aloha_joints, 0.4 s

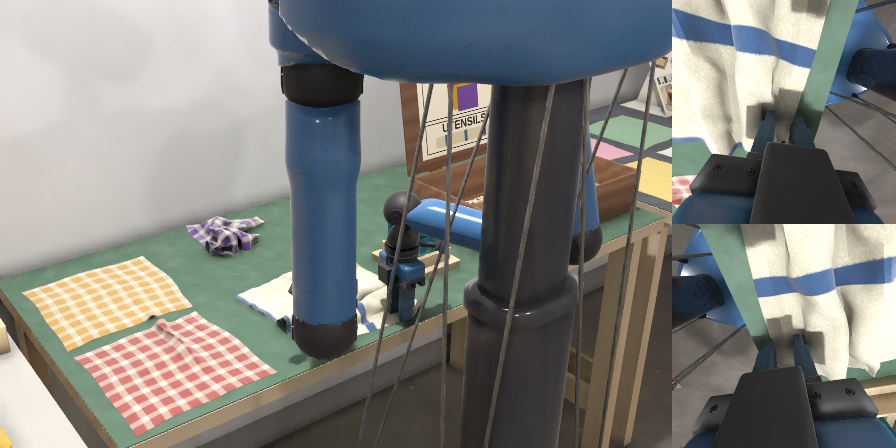R joints -30 -21 117 0 -96 -56, 275 -103 814, 0 0 -100, 100 -7 0, 27. L joints -38 -15 113 0 -97 -56, 286 57 814, 1 0 -100, -100 7 -1, 26. Torso joints 727. Base. Camera -818 840 1678, 74 -53 -42, -59 -81 -1
[-0.661, -0.269, 1.975, -0.005, -1.700, -0.978, 0.28, -0.524, -0.362, 2.043, 0.001, -1.681, -0.974, 0.29, 0.727, 0.000, 0.000, 0.000]

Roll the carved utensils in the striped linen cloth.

[-0.651, -0.259, 1.964, -0.002, -1.707, -0.987, 0.22, -0.519, -0.355, 2.039, 0.001, -1.684, -0.979, 0.25, 0.727, 0.000, 0.000, 0.000]
